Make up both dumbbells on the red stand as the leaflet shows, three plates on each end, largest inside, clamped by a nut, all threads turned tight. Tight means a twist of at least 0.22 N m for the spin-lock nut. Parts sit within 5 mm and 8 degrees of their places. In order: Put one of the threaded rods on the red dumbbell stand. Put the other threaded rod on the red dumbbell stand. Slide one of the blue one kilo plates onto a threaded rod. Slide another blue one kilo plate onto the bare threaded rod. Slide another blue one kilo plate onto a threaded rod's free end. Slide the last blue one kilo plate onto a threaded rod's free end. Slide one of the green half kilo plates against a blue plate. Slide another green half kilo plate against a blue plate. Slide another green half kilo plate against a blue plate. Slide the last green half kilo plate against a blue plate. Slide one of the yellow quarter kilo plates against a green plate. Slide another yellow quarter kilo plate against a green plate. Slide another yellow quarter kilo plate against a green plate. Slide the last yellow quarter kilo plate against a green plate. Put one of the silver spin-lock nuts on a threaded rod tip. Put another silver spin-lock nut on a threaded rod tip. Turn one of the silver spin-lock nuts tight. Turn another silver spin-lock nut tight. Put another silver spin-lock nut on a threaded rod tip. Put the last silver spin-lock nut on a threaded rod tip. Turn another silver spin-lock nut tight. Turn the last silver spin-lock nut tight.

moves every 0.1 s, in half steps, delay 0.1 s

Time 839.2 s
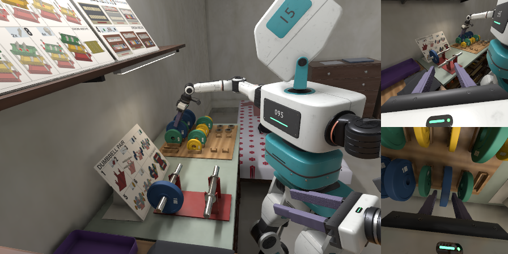C523 R459642592459590512473500404048e562580577 L545603358441530575579500562064e657573324

hold
hold
R500500500
R500500500500500500462
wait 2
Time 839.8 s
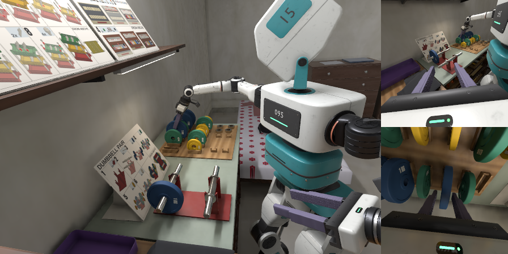C523 R458644592458590512473500404048e560580577 L545603358441530575579500562064e657573324

hold
hold
hold
hold
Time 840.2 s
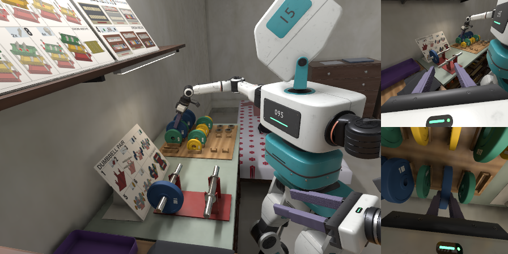C523 R457644592458590512473500404024e560580577 L545603358441530575579500562064e657573324

hold
R500480500
R500454500
R499416490
R502386478
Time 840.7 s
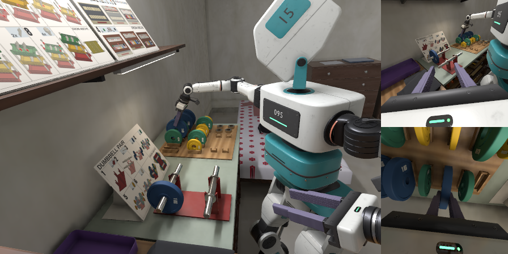C523 R458639592460591511473500404024e560580577 L544603358441530575579500562064e657574324

R504382461500500502500
R506394447
R507410435498498502500
R510426424498498500500
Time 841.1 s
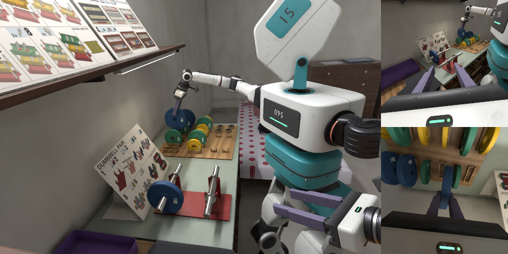C523 R459619585461591512473501404024e558579576 L545603358441530575579500562064e657573324

R512452408
R515476396500498500500
R518488389500498498500
R518492387498500496500
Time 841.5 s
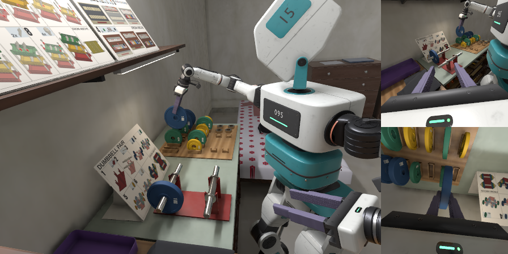C523 R462610564462592511474501404024e555578575 L545603358441530575579500562064e657573324

R518494387
R518494389498498498500
R518494391
R518494389498498496500e451484479 Le500500502
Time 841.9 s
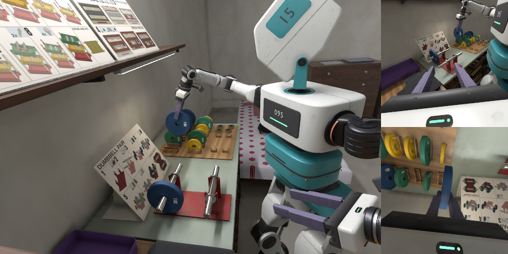C523 R466610540464593510474501404024e548577573 L545603358441530575579500562064e657573324

R518494389e449480474
R518494391500498498500e444478468
R518494391500498496500
R518494391498500496500
